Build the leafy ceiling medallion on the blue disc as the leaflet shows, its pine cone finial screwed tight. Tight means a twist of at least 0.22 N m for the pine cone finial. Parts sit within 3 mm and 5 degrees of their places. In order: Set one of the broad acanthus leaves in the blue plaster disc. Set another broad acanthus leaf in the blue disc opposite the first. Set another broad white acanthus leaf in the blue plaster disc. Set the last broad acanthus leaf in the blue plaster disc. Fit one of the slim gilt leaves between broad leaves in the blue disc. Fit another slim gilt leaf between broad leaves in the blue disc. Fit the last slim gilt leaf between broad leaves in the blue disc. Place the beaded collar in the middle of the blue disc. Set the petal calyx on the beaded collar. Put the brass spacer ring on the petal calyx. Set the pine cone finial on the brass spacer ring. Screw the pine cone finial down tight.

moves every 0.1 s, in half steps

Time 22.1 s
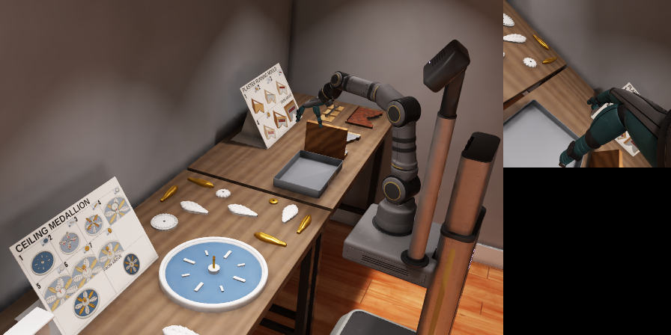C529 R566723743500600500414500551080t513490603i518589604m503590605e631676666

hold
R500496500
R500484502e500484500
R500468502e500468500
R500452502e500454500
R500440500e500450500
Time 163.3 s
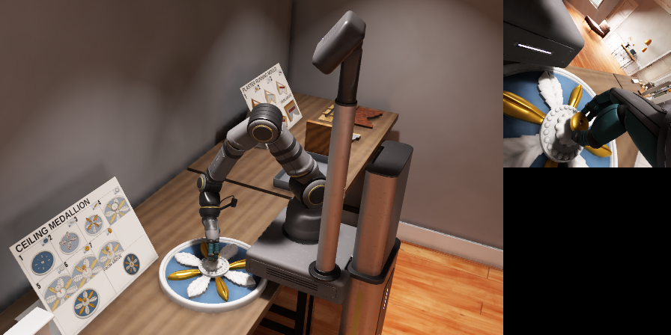C529 R482768592500600500505500400028t513519604i518560605m503558605e516658594

R500508502
hold
hold
hold
R500510500
R500518500i499492498m501495498
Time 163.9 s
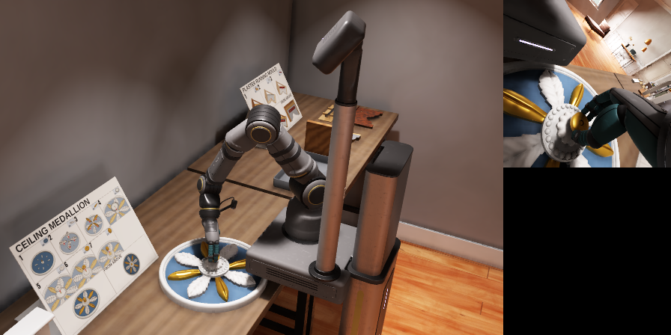C529 R482770592500600500505500400028t513519604i518560605m503558605e514659593

R500522502
R500516502
hold
Rt501510499i499494499m500496499
Ri499493499
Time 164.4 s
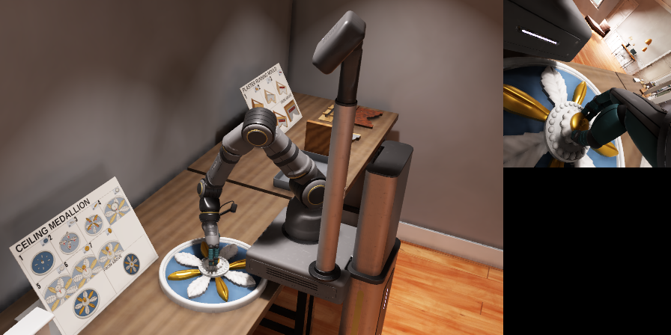C529 R482773591500600500505500400028t513518604i517560605m504558605e512661593

Rt501512498
Rm500496498
R500502502t501509499i500494499m500497499
Rt500503500i500498500m500499500
R500500502t500499500i500501500m500501500
Rt500498500i500501500m500501500
R500496502t500498500i500502500m500502500
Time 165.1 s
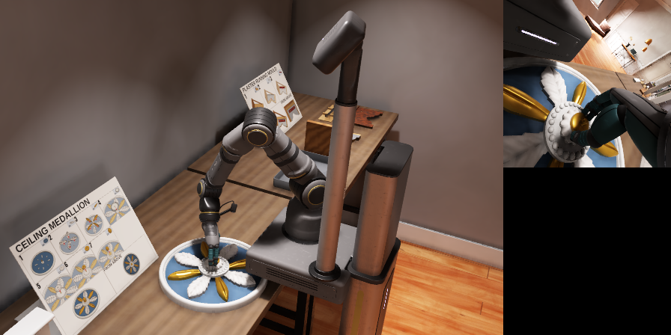C529 R482773591500600500505500400031t513516605i517561605m504559605e512661593

R500480502t500497500i500503500m500503500
R499462506500502500500t500494500i500506500m500507500
R496444528500514500500m500507500
R492438551500528500500t500499500i500501500m500502500
R483448578500540500500t500498500i500503500m500504500
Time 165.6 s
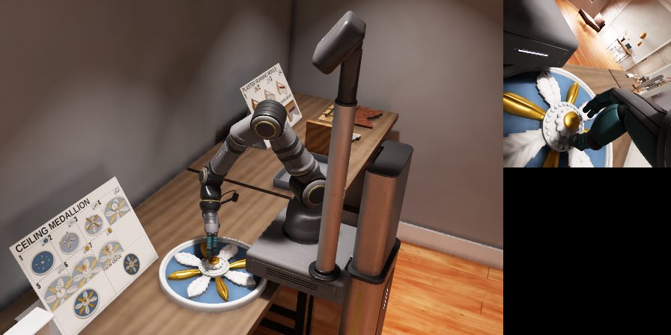C529 R480763597500600500495500400042t513512605i517566605m503566605e518656595

R477464593500544500500
R469478602500546500500m500503500
R463486603500546500500
R457492602500546500500
R449496599500546500500
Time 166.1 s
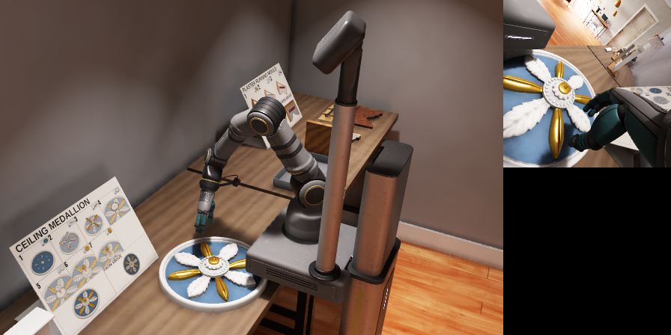C529 R473759618500600500461500408046t513510605i517569605m503569605e517656602

R440500594500546500500
R433504586500546500500
R425506577502546500500
R416508569502546500500
R408510558502546502500
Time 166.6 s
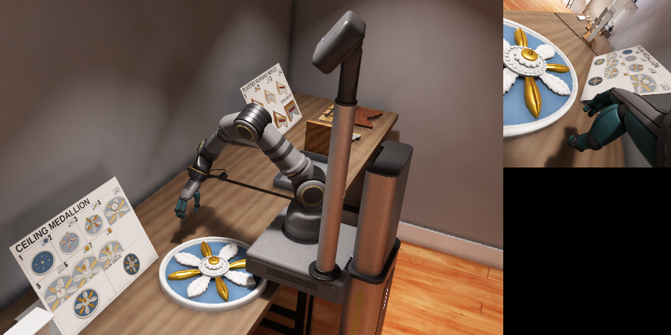C529 R457760636501600500432501427046t513510605i517569605m503569605e508663607

R403514547500546502500
R397516534500546502500
R395516523502548502500e463544492
R391516511502548502500
R391516500502546502500
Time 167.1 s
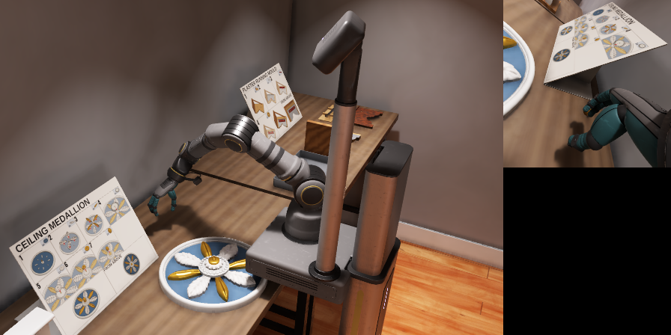C529 R435763643501600500411501455046t513510605i517569605m503569605e499673607

R392518493500546502500
R393520487500546502500
R396524481502546502500
R402524478502542500500
R424522480502534502500
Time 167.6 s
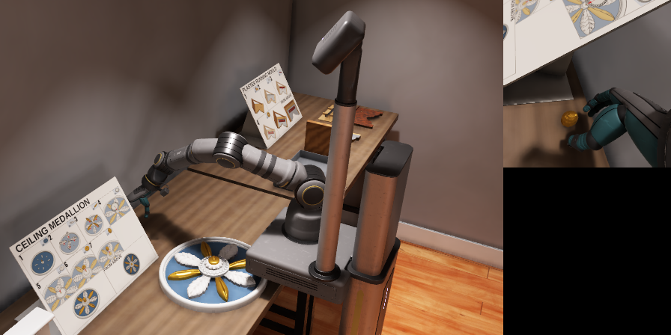C529 R413768640501600500401501487046t513510605i517569605m503569605e493684603

R448520483500524502500
R473512490
hold
hold
hold
hold
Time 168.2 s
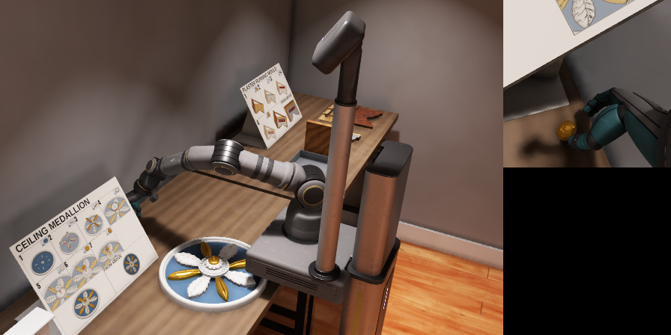C529 R408770638500600500400500494046t513510605i517569605m503569605e491689602

R502510500502502500500
R502524500
R502542500
R500552502t500503500i500497500m500497500
R500552502t500505500i500495500m500495500
